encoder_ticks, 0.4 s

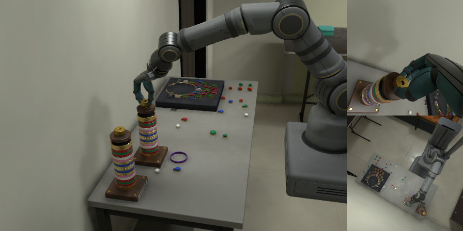R joints -21 30 -18 83 -17 39 46, 611 29 217, -1 1 -100, 89 -46 -1, 22, tips 12 22 104, 18 57 105, 3 57 105. Torso joints 537. Base. Camera 261 980 709, 23 -85 -48, -97 -24 -4
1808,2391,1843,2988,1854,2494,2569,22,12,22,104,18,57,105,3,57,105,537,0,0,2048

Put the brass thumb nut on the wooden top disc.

1742,2656,1707,2593,1896,2971,3069,7,12,27,103,18,53,105,4,55,105,537,0,0,2048
